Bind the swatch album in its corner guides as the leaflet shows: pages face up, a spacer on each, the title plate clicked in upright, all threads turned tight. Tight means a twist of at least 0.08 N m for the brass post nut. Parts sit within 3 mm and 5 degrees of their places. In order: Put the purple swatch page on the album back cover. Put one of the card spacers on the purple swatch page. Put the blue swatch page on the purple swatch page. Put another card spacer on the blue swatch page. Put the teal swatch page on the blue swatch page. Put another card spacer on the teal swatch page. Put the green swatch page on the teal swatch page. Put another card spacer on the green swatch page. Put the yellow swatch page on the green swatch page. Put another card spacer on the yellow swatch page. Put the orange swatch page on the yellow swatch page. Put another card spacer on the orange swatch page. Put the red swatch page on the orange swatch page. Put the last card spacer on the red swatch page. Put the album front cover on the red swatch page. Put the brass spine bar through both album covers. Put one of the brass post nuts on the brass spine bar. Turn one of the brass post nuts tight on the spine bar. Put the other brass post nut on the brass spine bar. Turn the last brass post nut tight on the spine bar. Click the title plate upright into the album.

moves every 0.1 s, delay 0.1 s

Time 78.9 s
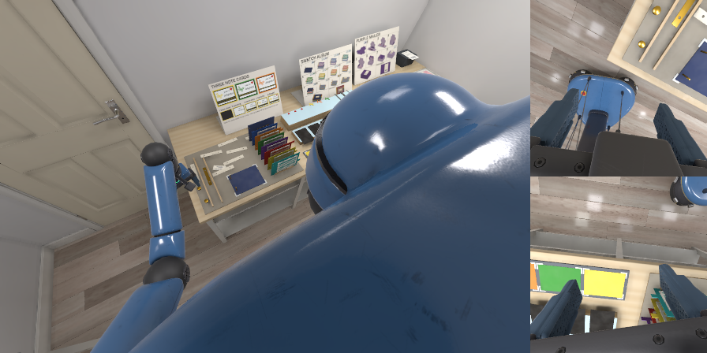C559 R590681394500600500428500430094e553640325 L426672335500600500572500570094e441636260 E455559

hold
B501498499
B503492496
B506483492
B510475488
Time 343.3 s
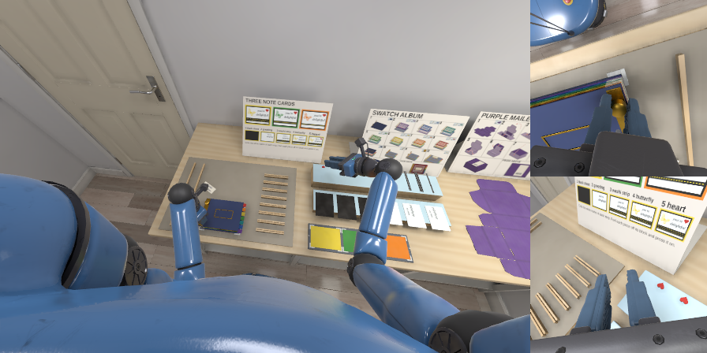C558 R567665374444558559577510563022e569648267 L435700324500600500432500573019e452655247 E511557

L500500500500553500495
L501499500500553500500
L501499500500552500500
L501499500500553500500
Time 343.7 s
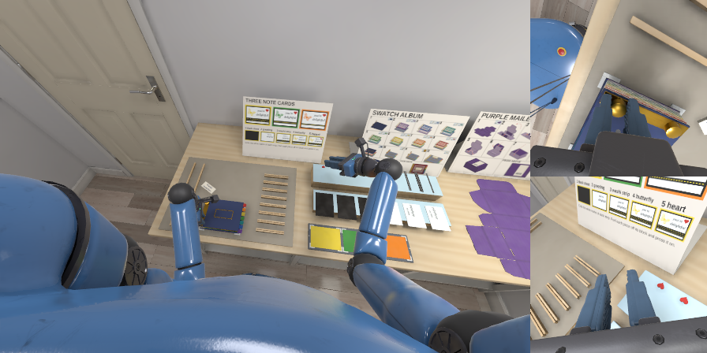C558 R567665374444558559577510563022e569648267 L435700324500600500496500600019e452655247 E511557

L501500500500553500500
L501499500500552500500
L501499500500552500500
L500499500500553500500
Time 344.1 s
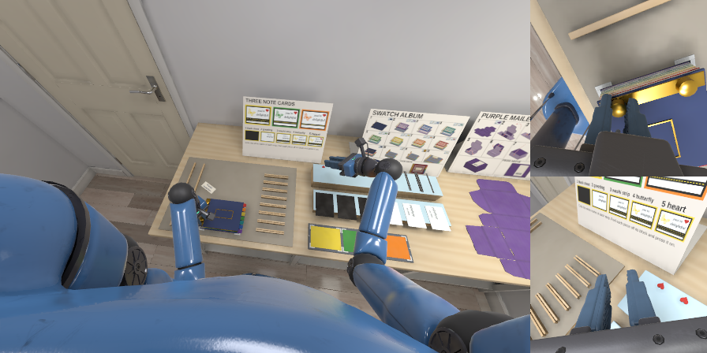C558 R567665374444558559577510563022e569648267 L435700324500600500569500572019e452655247 E511557

L500499500500553500500
L500499500500553500500
L500499500500552500500
L500499500500552500500
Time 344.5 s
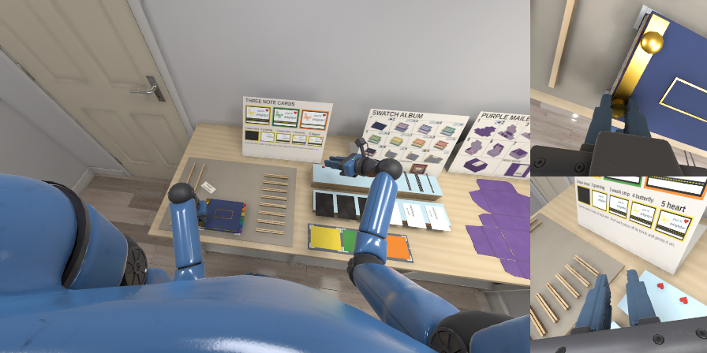C558 R567665374444558559577510563022e569648267 L435700324500600500600500499019e452655248 E511557

L500499500500553500500
L500499500500553500500
L500499500500552500500
L500499499500552500500
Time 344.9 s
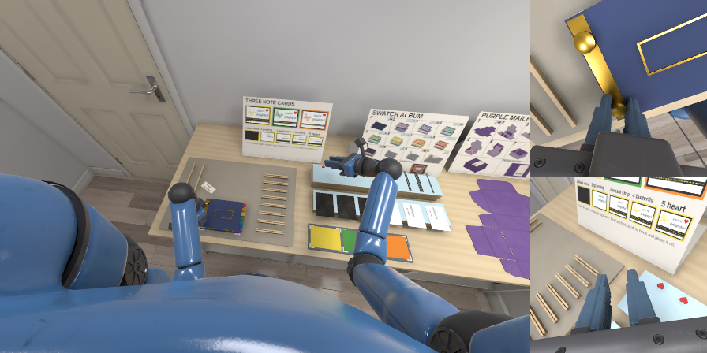C558 R567665374444558559577510563022e569648267 L435700324500600500568500427019e452655248 E511557

L500499499500552500500
L500499500500553500500
L500499500500553500500
L500499500500552500500
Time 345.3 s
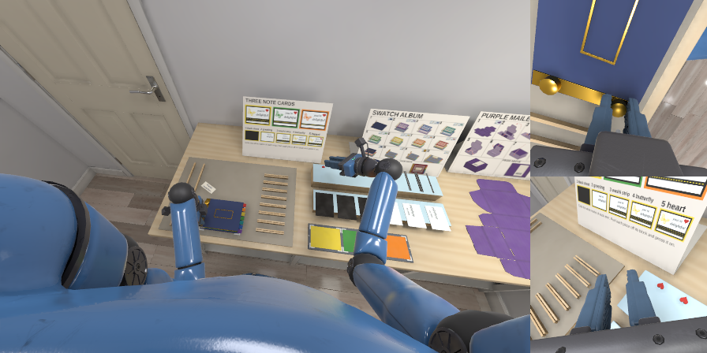C558 R567665374444558559577510563022e569648267 L435700324500600500494500400019e452655248 E511557

L500499500501552500500
L500499500501551500510
L500499500500543500506
L500499500500532500500
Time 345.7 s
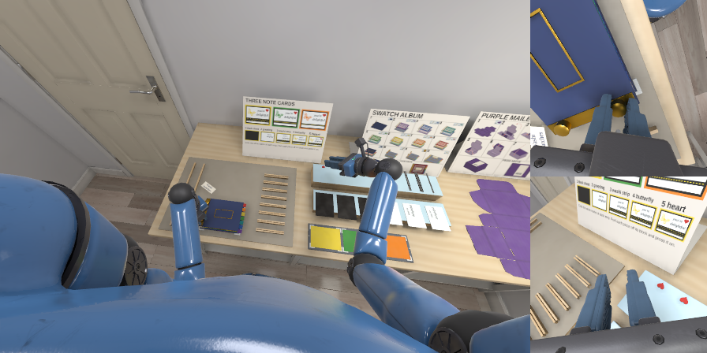C558 R567665374444558559577510563022e569648267 L435700324500600500426500433019e452655247 E511557

L500499500500517500500
L500499499500505500500
hold
hold
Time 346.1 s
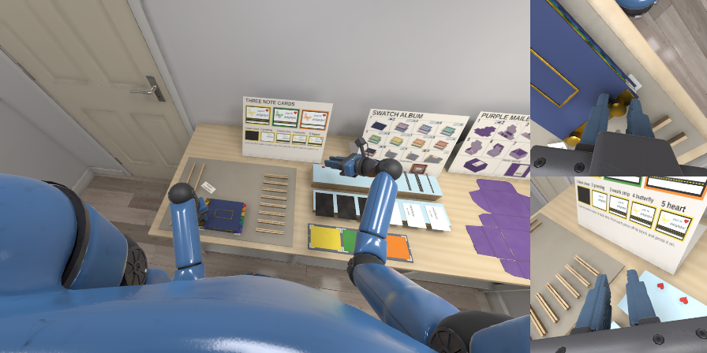C558 R567665374444558559577510563022e569648267 L434700324500600500413500452025e452655248 E511557

L500500500
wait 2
L500500500500488500500
L500500500500474500500
L500499500500461500500
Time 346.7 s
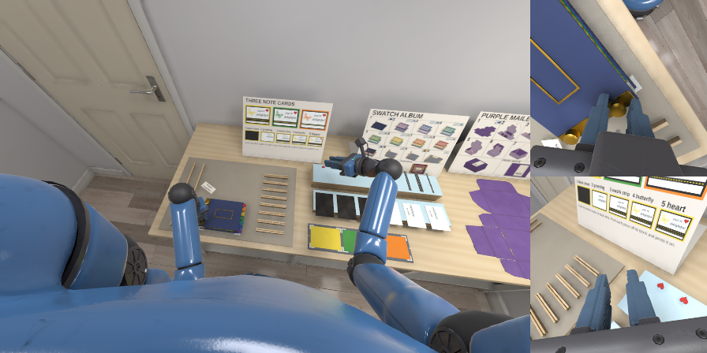C558 R567665374444558559577510563022e569648267 L435700324500600500420500440025e452655247 E511557

L500499500500452500500
L500500500500448500500
L500500500500447500500
L500500500500448500500
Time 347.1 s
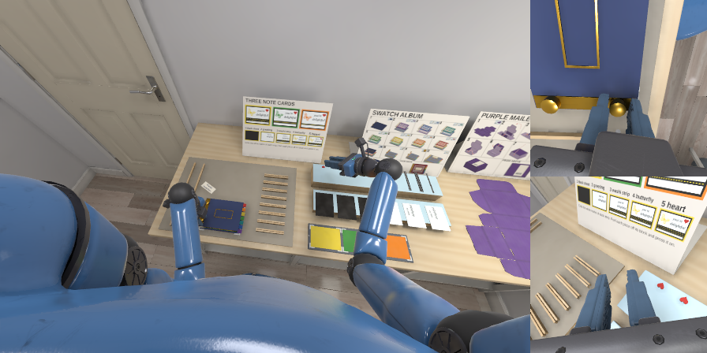C558 R567665374444558559577510563022e569648267 L435700324500600500481500402025e452655248 E511557

L500500500500448500500
L500499500500447500500
L500499500500447500500
L500500499500448500500
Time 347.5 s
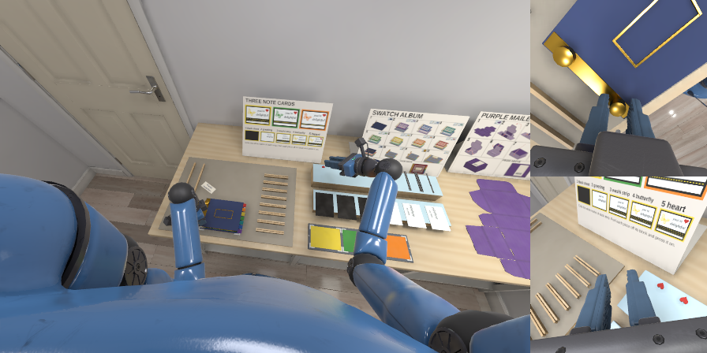C558 R567665374444558559577510563022e569648267 L435700324500600500558500419025e452655248 E511557

L500500499500448500500
L500500500500447500500
L500500500500448500500
L500500500500448500500
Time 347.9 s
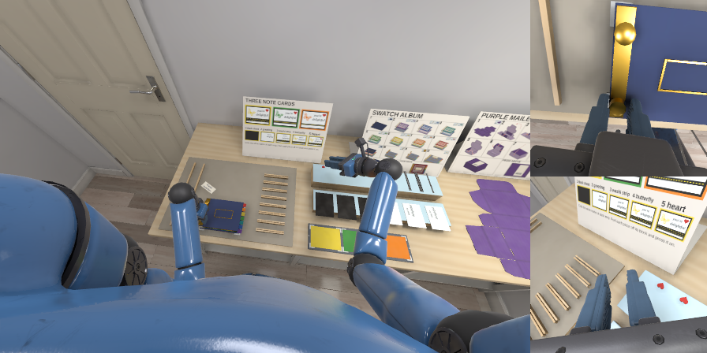C558 R567665374444558559577510563022e569648267 L435700324500600500600500496025e452655248 E511557

L500499500500447500500
L500499500500447500500
L500500500500448500500
L500500500500448500500
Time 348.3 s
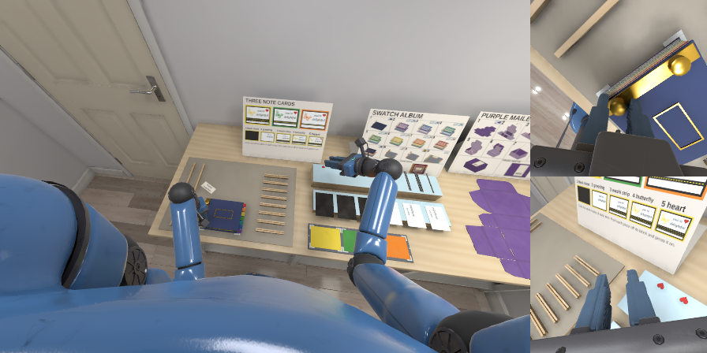C558 R567665374444558559577510563022e569648267 L435700324500600500578500562025e452655248 E511557

L500500500500448500500
L500500500500448500500
L500500500501447500500
L500499500501447500500
